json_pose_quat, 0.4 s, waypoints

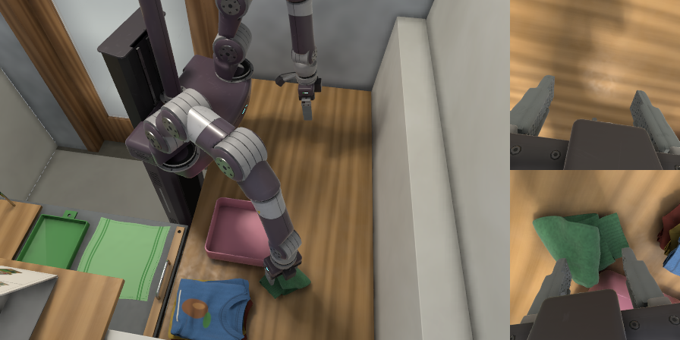R 443 -319 887, 1 -1 -100, -61 -79 0, 62. L 323 235 1004, 18 3 -98, 24 -97 1, 92. Base. Camera 525 -672 1957, -23 51 -83, 91 40 -1
{"right": {"position": [0.443, -0.319, 0.887], "rotation": [0.001, 0.946, -0.323, 0.007], "gripper": 0.062}, "left": {"position": [0.323, 0.235, 1.004], "rotation": [0.006, -0.989, -0.119, -0.091], "gripper": 0.092}, "base": [0.000, 0.000, 0.000]}

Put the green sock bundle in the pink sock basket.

{"right": {"position": [0.453, -0.305, 0.897], "rotation": [0.001, 0.947, -0.320, 0.007], "gripper": 0.082}, "left": {"position": [0.324, 0.236, 1.004], "rotation": [0.009, -0.988, -0.119, -0.095]}}
